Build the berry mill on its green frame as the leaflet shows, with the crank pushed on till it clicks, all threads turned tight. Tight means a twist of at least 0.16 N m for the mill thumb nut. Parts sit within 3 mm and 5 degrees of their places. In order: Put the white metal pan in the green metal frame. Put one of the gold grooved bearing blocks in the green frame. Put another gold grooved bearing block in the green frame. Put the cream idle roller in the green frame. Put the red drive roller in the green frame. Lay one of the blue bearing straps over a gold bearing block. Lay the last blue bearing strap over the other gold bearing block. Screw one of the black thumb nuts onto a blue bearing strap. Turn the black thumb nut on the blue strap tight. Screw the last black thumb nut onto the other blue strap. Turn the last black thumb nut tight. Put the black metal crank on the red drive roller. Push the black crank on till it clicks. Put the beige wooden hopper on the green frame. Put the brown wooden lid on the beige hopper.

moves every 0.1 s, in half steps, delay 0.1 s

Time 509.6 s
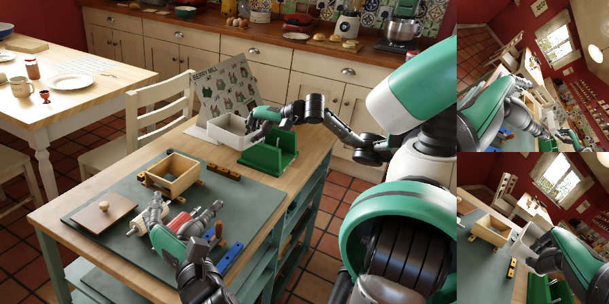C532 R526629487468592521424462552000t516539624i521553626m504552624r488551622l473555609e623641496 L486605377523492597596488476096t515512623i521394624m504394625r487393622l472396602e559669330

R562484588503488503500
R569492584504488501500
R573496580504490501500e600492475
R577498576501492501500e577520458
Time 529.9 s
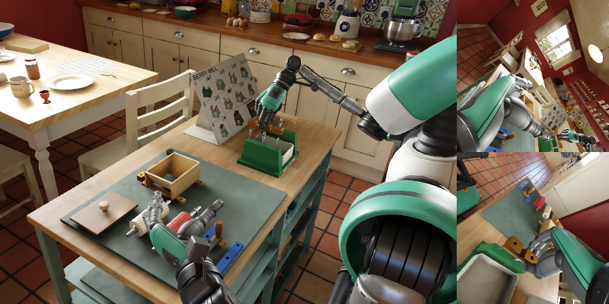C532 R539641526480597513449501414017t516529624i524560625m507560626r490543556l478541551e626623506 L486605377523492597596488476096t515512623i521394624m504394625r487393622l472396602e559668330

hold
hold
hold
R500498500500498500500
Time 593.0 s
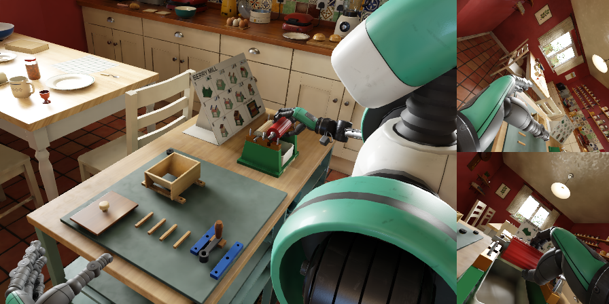C532 R554648540431563537446422531044t514513624i524571625m506572625r490543556l478542551e636610447 L446605343522492597597488477096t515512623i521394624m504394625r487393622l472396602e536644301

R503500497t505537491
R503504497499502501500
R503508497497504503500
R503508497497504503500
R501510499
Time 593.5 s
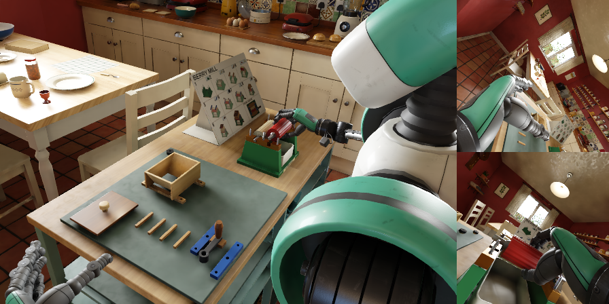C532 R555649539431562537447422533044t516513625i524572625m506572625r490543556l478542551e636611446 L446605343522492597597488477096t515512623i521394624m504394625r487393622l472396602e536644301

R500508497
R500504497
hold
hold
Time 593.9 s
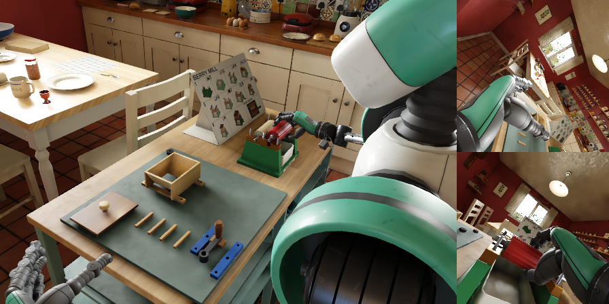C532 R555652539431562537448422534044t516513625i524572625m506572625r490543556l478542551e635612445 L446605343522492597597488477096t515512623i521394624m504394625r487393622l472396602e536644301

R500498500
R501498501501500499500
R500500503503500497500
R500502500503498497500
R500508500
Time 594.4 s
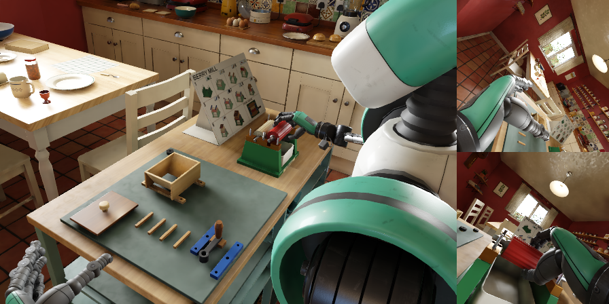C532 R555652540432563538447422533044t516513625i524572625m506572625r490543556l478542551e634612446 L446605343522492597597488477096t515512623i521394624m504394625r487393622l472396602e536644301

R501512499
R500512500
R500510497
hold
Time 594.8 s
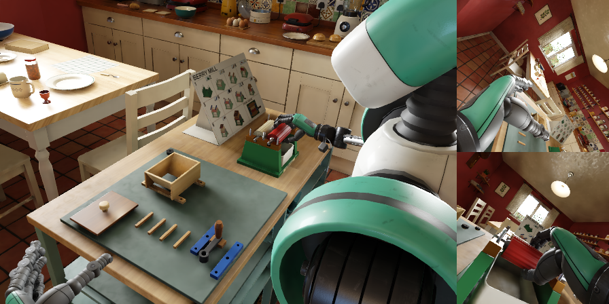C532 R555655540432563537446422532044t516513625i524572625m506572625r490543556l478542551e633613446 L446605343522492597597488477096t515512623i521394624m504394625r487393622l472396602e536644301

R501498499
hold
hold
R500500500t501519497i499491498m500492498
Rt500501500i500499500m500499500
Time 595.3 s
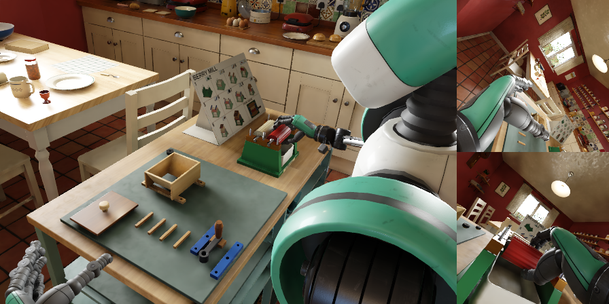C532 R555656540432563537446422532044t516513625i524572625m506572625r490543556l478542551e633614446 L446605343522492597597488477096t515512623i521394624m504394625r487393622l472396602e536644301

Rt500499500i500501500m500501500
Rt500499500i500502500m500502500
R500500500t500499500i500502500m500502500
Rt500498500i500503500m500503500
Rt500495500i500509500m500509500r500498504l501498502
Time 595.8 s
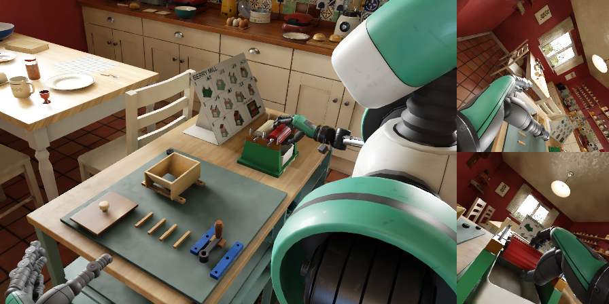C532 R555655540432563538446422532050t516509625i524574625m506574626r490543556l478542551e632614446 L446605343522492597597488477096t515512623i521394624m504394625r487393622l472396602e536644301

Rt500494500i500512500m500512500l501497503
Rt500497500r500498507l500498505
Rt499500500l500499503
Rt499502500l500500502
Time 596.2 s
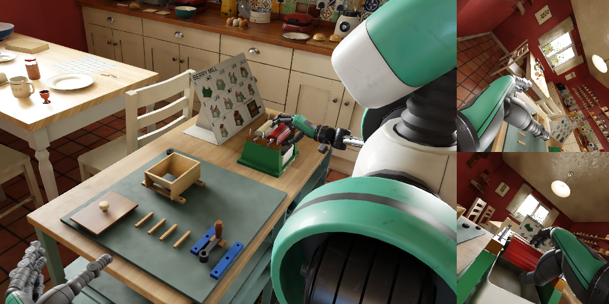C532 R555655540432563538446422532066t516505625i524586625m506586626r490541561l478539555e632614446 L446605343522492597597488477096t515512623i521394624m504394625r487393622l472396602e536644301

Rr500500502l501500502
Rt500501500r500500502
Rr500500502l501500502
Rr500500502l500500502
hold
R501498499
R503496497
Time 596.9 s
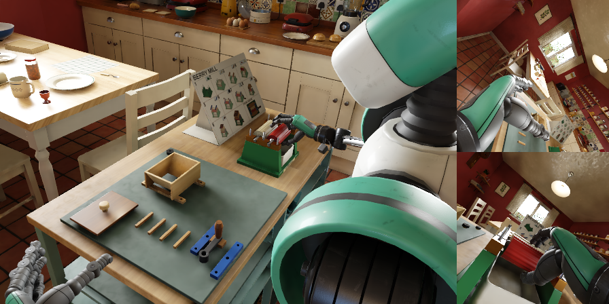C532 R555656540432563538446422532065t515506625i524586625m506587626r490541566l478539559e632614446 L446605343522492597597488477096t515512623i521394624m504394625r487393622l472396602e536644301

R511486494
R523472488
R532458481
R541444476
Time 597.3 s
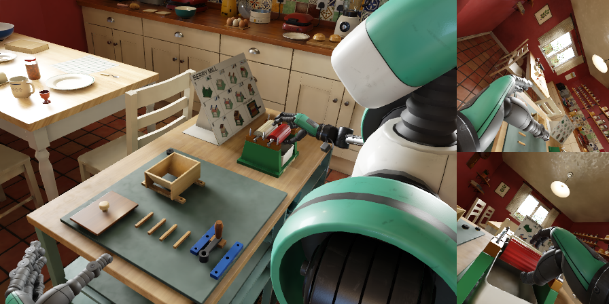C532 R558652538432563538446422532065t515506625i524586625m506587626r490541566l478539559e638611443 L446605343522492597597488477096t515512623i521394624m504394625r487393622l472396602e536644301

R538440476
R525442480
R507458482500502500500
R491480477499502496500
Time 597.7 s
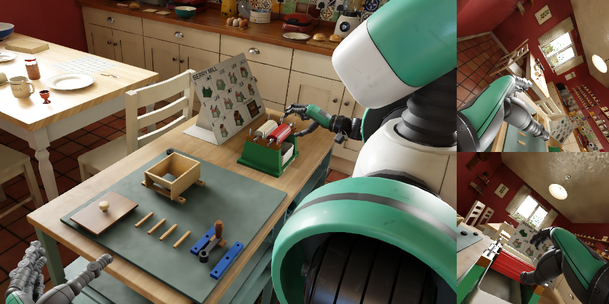C532 R564641534432563538446422532065t515506625i524586625m506587626r490541566l478539559e646605439 L446605343522492597597488477096t515512623i521394624m504394625r487393622l472396602e536644301

R474502464496504493500
R454514444496506490500
R441520429494508486500
R433522417494508483500
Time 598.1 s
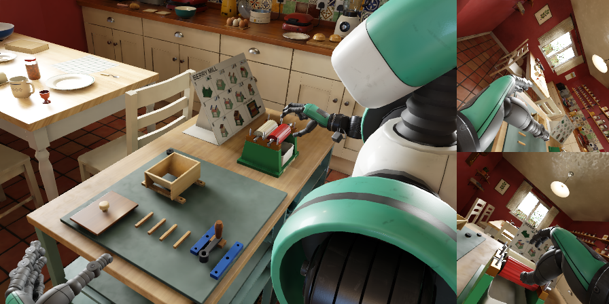C532 R558641524437568539443426536065t515506625i524586625m506587626r490541566l478539559e651604434 L446605343522492597597488477096t515512623i521394624m504394625r487393622l472396602e536644301

R428524413491508483500
R427526412491508483500
R427524412493508482500
R427516412493508482500
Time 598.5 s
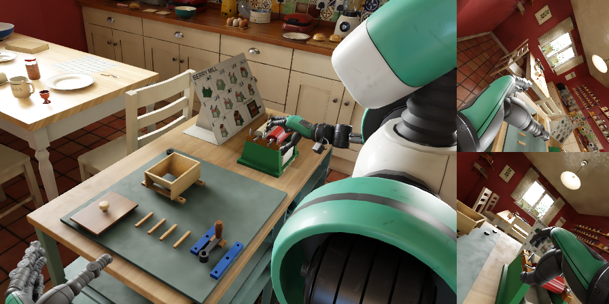C532 R545646508447576538437435543065t515506625i524586625m506587626r490541566l478539559e651604432 L446605343522492597597488477096t515512623i521394624m504394625r487393622l472396602e536644301

R425510410490508482500e478504531
R424504412490508482500e467504546
R424500412493510482500e454514553
R425498410493510482500
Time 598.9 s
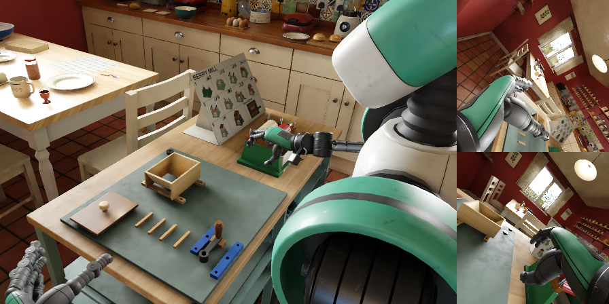C532 R528648487462585536432448552065t515506625i524586625m506587626r490541566l478539559e644608440 L446605343522492597597488477096t515512623i521394624m504394625r487393622l472396602e536644301

R427498412491510480500
R427498412491510480500
R427502409490508482500
R425500407490508482500
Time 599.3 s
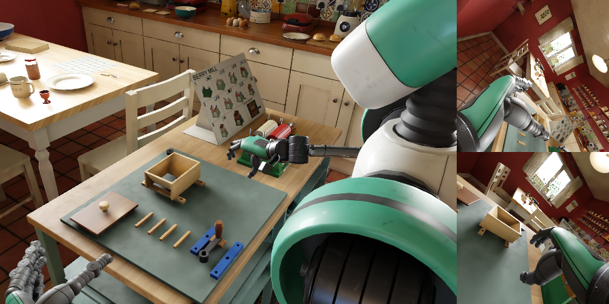C532 R516648471475591534430459559065t515506625i524586625m506587626r490541566l478539559e631616446 L446605343522492597597488477096t515512623i521394624m504394625r487393622l472396602e536644301

R424500409490508482500
R425498410493508482500
R434500419493506485500
R447504434494506486500
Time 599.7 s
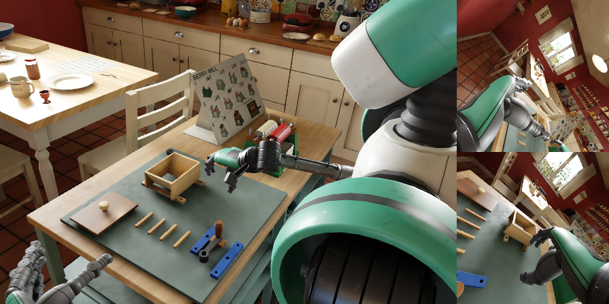C532 R501649452489595529430472565065t515506625i524586625m506587626r490541566l478539559e605632440 L446605343522492597597488477096t515512623i521394624m504394625r487393622l472396602e536644301

R458518451496504490500e432514472
R467538462496504493500e456508476
R474562469497504494500
R480580475497502494500
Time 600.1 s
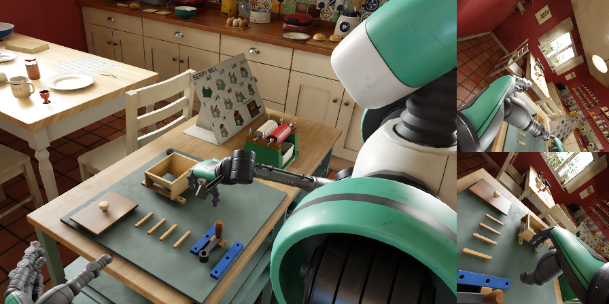C532 R491653441497596526430479569065t515506625i524586625m506587626r490541566l478539559e589636433 L446605343522492597597488477096t515512623i521394624m504394625r487393622l472396602e536644301

R486574480
R491554489499500499500
R497530494
hold
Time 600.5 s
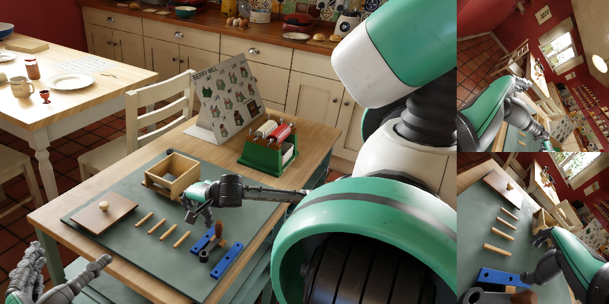C532 R488667437501597525430483570065t515506625i524586625m506587626r490541566l478539559e587638429 L446605343522492597597488477096t515512623i521394624m504394625r487393622l472396602e536644301

R500502500
hold
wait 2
R500510500
R501524501500502500500
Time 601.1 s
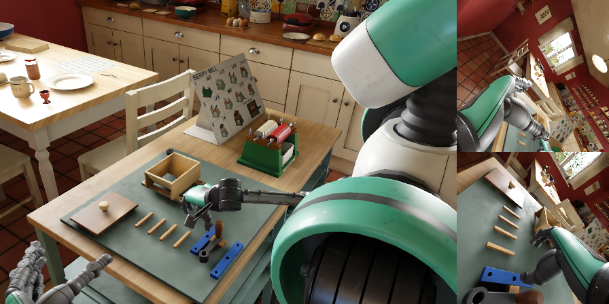C532 R488669436501597525430483570065t515506625i524586625m506587626r490541566l478539559e587638428 L446605343522492597597488477096t515512623i521394624m504394625r487393622l472396602e536644301

R501530501
R500528503
R504518507
R509506514
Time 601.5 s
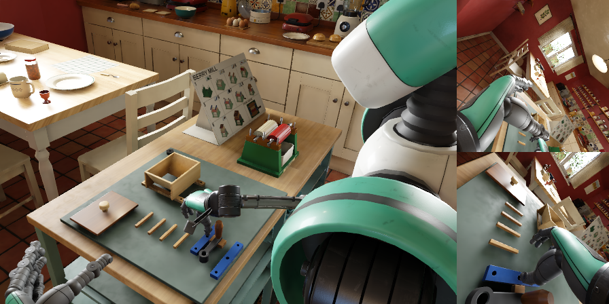C532 R488674437501597525431482570065t514506624i524586625m506587626r490541566l478539559e588639427 L446605343522492597597488477096t515512623i521394624m504394625r487393622l472396602e536644301

R514506522500500500500t500501500
R516506527
R517506528e521492521
R517506528
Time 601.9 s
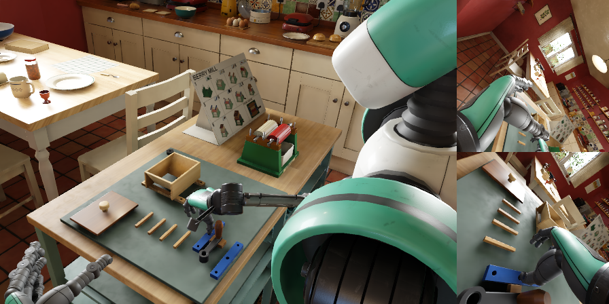C532 R490674440501597524431483570065t516506624i524586625m506587626r490541566l478539559e590638429 L446605342522492597597488477096t515512623i521394624m504394625r487393622l472396602e536644301

R517506528
R516504524
R513498518t499501500
R507488513
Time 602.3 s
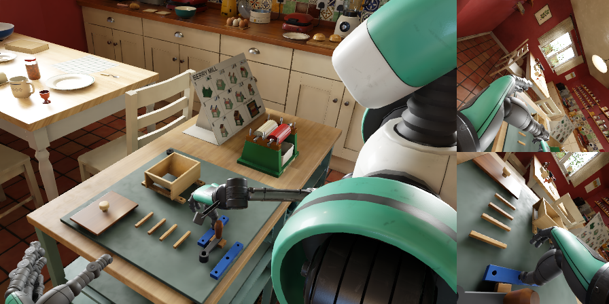C532 R493674445501597524431483570065t516507624i524586625m506587626r490541566l478539559e594637432 L446605342522492597597488477096t515512623i521394624m504394625r487393622l472396602e536644301

R503476506t498500500
R501472501t499500500
R500480500t500499500
R500492500
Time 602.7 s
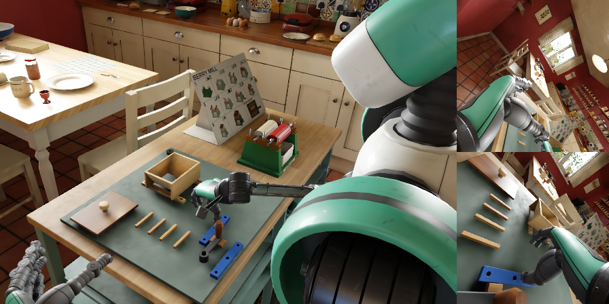C532 R494670446501597525431483570064t514507624i524586625m506587626r490541566l478539559e595636433 L446605343522492597597488477096t515512623i521394624m504394625r487393622l472396602e536644301

hold
hold
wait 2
R500502500
hold
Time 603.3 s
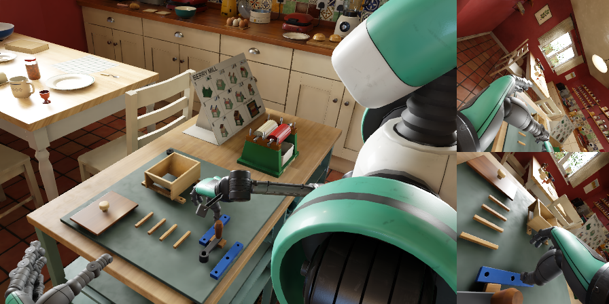C532 R494670446501597525431483570065t515507624i524586625m506587626r490541566l478539559e594636434 L446605343522492597597488477096t515512623i521394624m504394625r487393622l472396602e536644301

hold
hold
R501486499t500505500i500494500m500494500
R503472497497498500500t500511500i500489500m500489500
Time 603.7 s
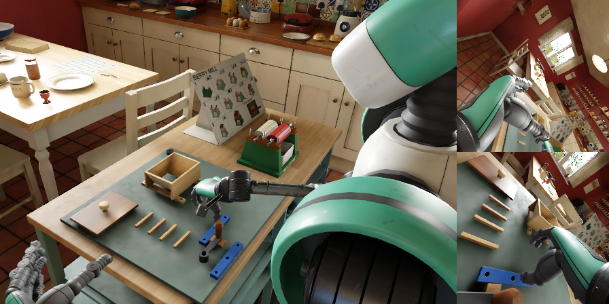C532 R494669446501597525431483570063t515507624i524585625m506586626r490541566l478539559e594636434 L446605343522492597597488477096t515512623i521394624m504394625r487393622l472396602e536644301

R507450496t500512500i500488500m500488500
R510438496497496500500t500511500i500493500m500494500
R514446491496494499500t500503500i500495500m500494500
R518466487493494499500t500503500i500497500e509494514
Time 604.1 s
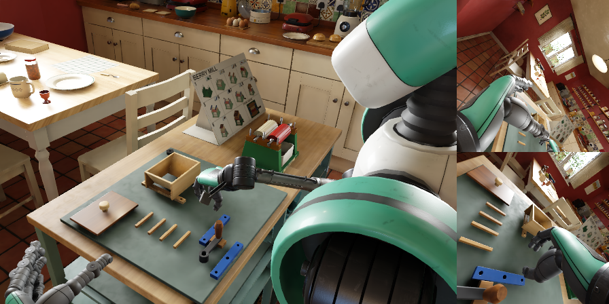C532 R495659445500597523429484569040t515520625i524574625m506575626r490541566l478539559e594636435 L446605343522492597597488477096t515512623i521394624m504394625r487393622l472396602e536644301

R527484481490490499500m500498500
R536494474486486497500t501513498i499493499m500494498r500500498l501500499
R539498471483482497500t500502500i500498500m500499500r500499500l501500500
R538500473480480497500i500501500m500501500
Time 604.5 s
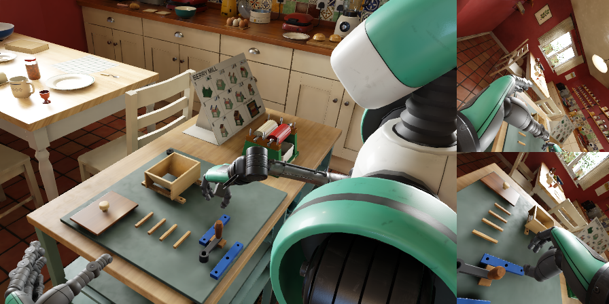C532 R501656440500599515424490564028t515526624i523569625m506569625r490541565l479539559e599634437 L446605343522492597597488477096t515512623i521394624m504394625r487393622l472396602e536644301

R521502481482482499500r500500501l500500501
R504504490484486499500
R490514499487490499500
R484530504493492499500
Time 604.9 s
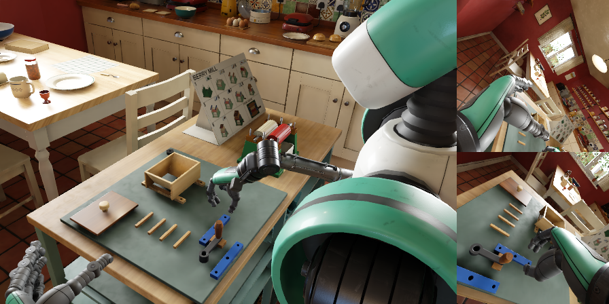C532 R505657436499600503416498555034t515523625i524571625m506572625r490540566l479539559e606632439 L446605343522492597597488477096t515512623i521394624m504394625r487393622l472396602e536644301

R482552507496494499500
R480564509497496500500
R485556507497498500500
R490538504
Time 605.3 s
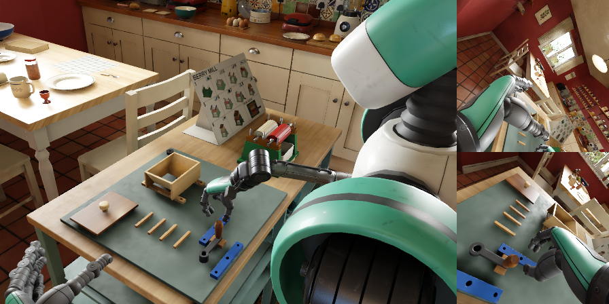C532 R501669438500600499414501551034t515523625i524571625m506572625r490540566l479539560e605633438 L446605343522492597597488477096t515512623i521394624m504394625r487393622l472396602e536644301

R496518501
hold
hold
R500506500
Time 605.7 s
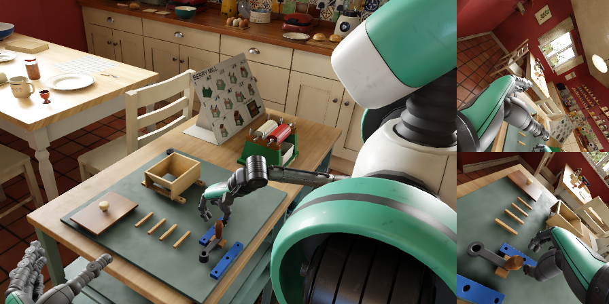C532 R500671438500600499414501551034t515523625i524571625m506572625r490540566l479539560e605634437 L446605343522492597597488477096t515512623i521394624m504394625r487393622l472396602e536644301

R499516499
R499526499
R500530500
R500526500
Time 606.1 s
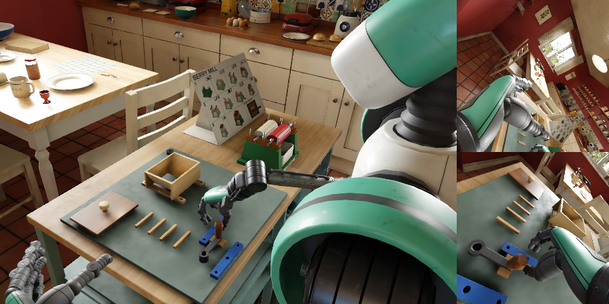C532 R500675438500600499414501551034t515523625i524571625m506572625r490540566l479539560e605634436 L446605343522492597597488477096t515512623i521394624m504394625r487393622l472396602e536644301

R500520500
R500510500
hold
hold
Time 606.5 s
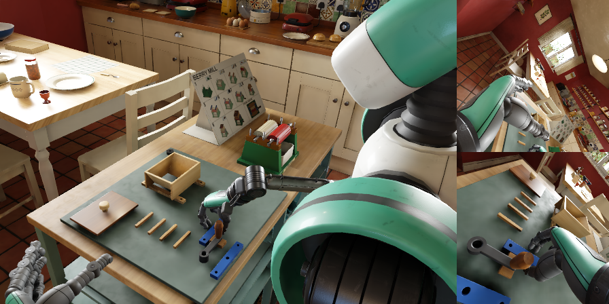C532 R500678438500600499414500552034t515523624i524571625m506572625r490540566l479539560e606634435 L446605343522492597597488477096t515512623i521394624m504394625r487393622l472396602e536644301

Rt501504500i500498500m500497500
Rt501506500i500496500m500495500
Ri500495500
Rt500506500i500495500m500495500
Rt500506500i500495500m500495500
Ri500495500m500495500
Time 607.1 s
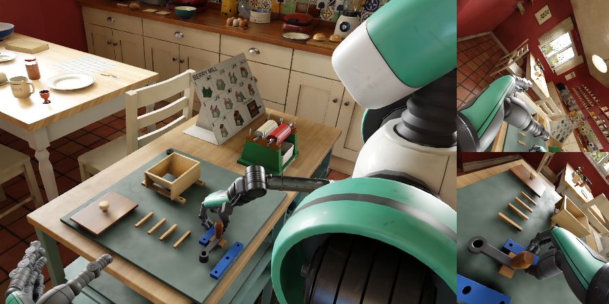C532 R500678438500600499414501551025t515526625i524567625m506566625r490540566l479539560e606634435 L446605343522492597597488477096t515512623i521394624m504394625r487393622l472396602e536644301

Rt500507499i500495500m500495500
Rt500502499i500495500m500499500
Rt500507498i500498499m500498499
Rt501514496i499496498m500495497r500500497l500501498
Rt502522493i499493497m499492496l501500497
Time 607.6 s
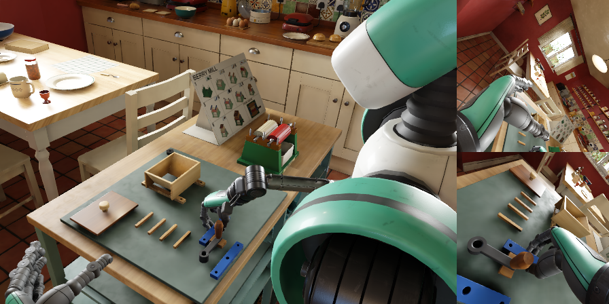C532 R500678438500600499414501551019t515528625i524562625m506562625r490540566l479539559e606634435 L446605343522492597597488477096t515512623i521394624m504394625r487393622l472396602e536644301

Rt502522493i498492497r500500497l501501497
Rm499492497r500500497l501501498
R499492501t502520494r500500497l501501498
R499482501r500500497l500500498
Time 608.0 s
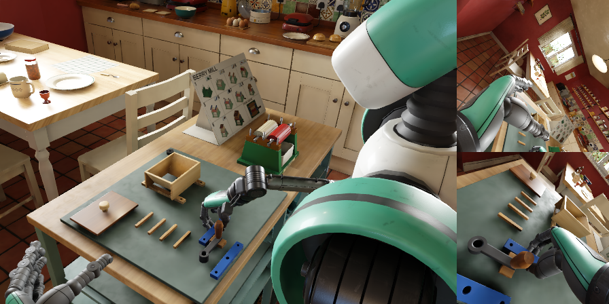C532 R500678438500600499414501551017t515530624i523562625m506562625r490540562l479540556e606634435 L446605343522492597597488477096t515512623i521394624m504394625r487393622l472396602e536644301

R499464501i499491497r500500497l500500498
R500454500e497490514
R500456500m500491496r500501497l500501498e497490514
R501468499e497494509
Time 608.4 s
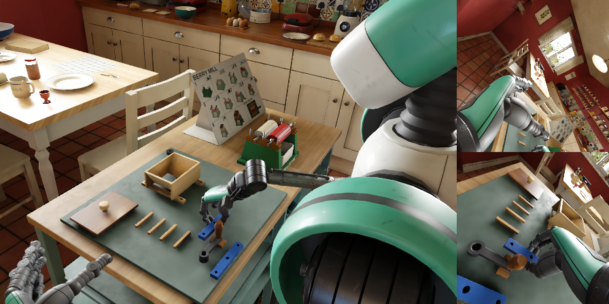C532 R500673438500600499414501552017t515531624i523563625m506562625r490540559l479540554e605634437 L446605343522492597597488477096t515512623i521394624m504394625r487393622l472396602e536644301

R501484499e499500504
R500494500r500501499l500501498
hold
hold
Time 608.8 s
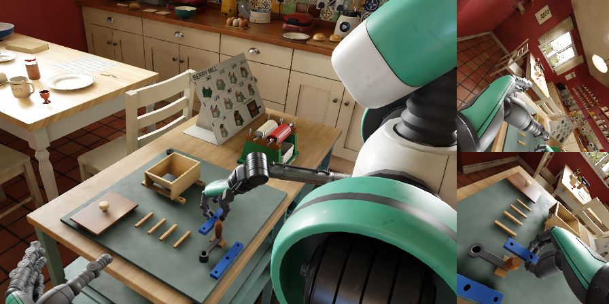C532 R500669438500600499414501552017t515531624i523563625m506562625r490541557l478541552e605633438 L446605343522492597597488477096t515512623i521394624m504394625r487393622l472396602e536644301

R501488507499502501500t501519494r500501499
R504478518499506501500
R507460538500512500500
R512444554500518500500
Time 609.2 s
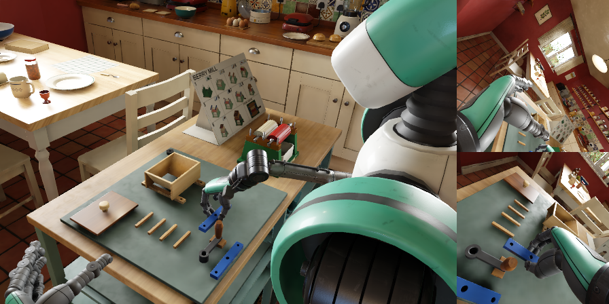C532 R501667440500600498415501553017t515531624i523563625m506562625r490542556l478542551e605632439 L446605343522492597597488477096t515512623i521394624m504394625r487393622l472396602e536644301

R516432569500522500500
R519430578500526500500
R519430583501528499500
R521432587501530499500
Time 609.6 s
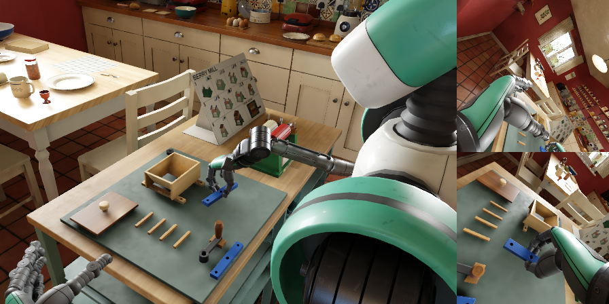C532 R504654453499600498424500565017t515531624i523563625m506562625r490542556l478542551e604630443 L446605343522492597597488477096t515512623i521394624m504394625r487393622l472396602e536644301

R524438590501530499500
R526444593500532500500
R529452593500532500500
R532460596500534500500
